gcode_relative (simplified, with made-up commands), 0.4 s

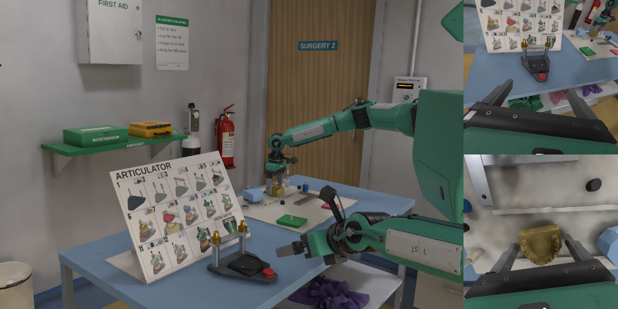R 533 -677 30, 0 0 -100, 42 91 0, 94. L 466 192 156, 50 -71 -50, -82 -57 -1, 110. Base. Camera 537 1056 540, 10 -97 -21, -99 -11 3

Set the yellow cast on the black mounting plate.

T1 G91 G1 X0.0 Y-0.4 Z0.7 A-0.1 B-0.1 C0.0 S46.1
